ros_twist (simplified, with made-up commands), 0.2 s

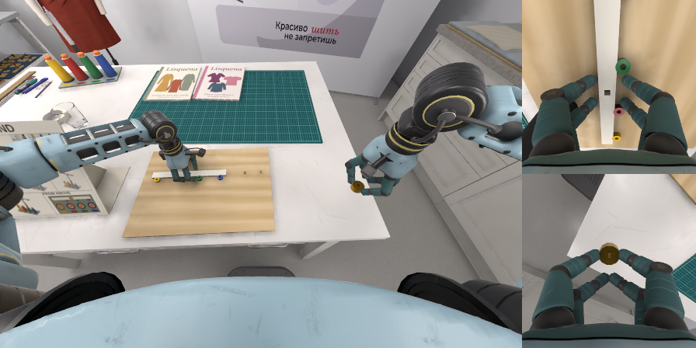R 333 -248 195, 0 0 -100, 80 59 0, 21, tips 19 -18 130, 19 19 131, -19 7 127, -19 -7 127. L 467 263 23, 0 0 -100, -100 -5 0, 33, tips 19 25 131, 19 -25 131, -19 -25 131, -19 25 131. Base. Head 0 57. Camera 122 -1 558, 54 0 -84, 0 -100 0

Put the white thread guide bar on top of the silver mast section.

right_twist: {linear: {x: 0.000, y: 0.002, z: 0.001}, angular: {x: 0.00, y: 0.00, z: 0.00}}
right_gripper: {position: 0.006}
right_thumb: {thumb_x: 0.000, thumb_y: 0.000, thumb_z: 0.000}
right_index: {index_x: 0.000, index_y: 0.000, index_z: 0.000}
right_middle: {middle_x: 0.000, middle_y: 0.000, middle_z: 0.000}
right_ring: {ring_x: 0.000, ring_y: 0.000, ring_z: 0.000}
left_twist: {linear: {x: 0.000, y: 0.000, z: 0.000}, angular: {x: 0.00, y: 0.00, z: 0.00}}
left_gripper: {position: 0.020}
left_thumb: {thumb_x: 0.000, thumb_y: -0.012, thumb_z: 0.000}
left_index: {index_x: 0.000, index_y: 0.025, index_z: 0.000}
left_middle: {middle_x: 0.000, middle_y: 0.025, middle_z: 0.000}
left_ring: {ring_x: 0.000, ring_y: -0.012, ring_z: 0.000}
cmd_vel: {linear: {x: 0.000, y: 0.000}, angular: {z: 0.00}}
head: {pan: 0.00, tilt: 0.00}
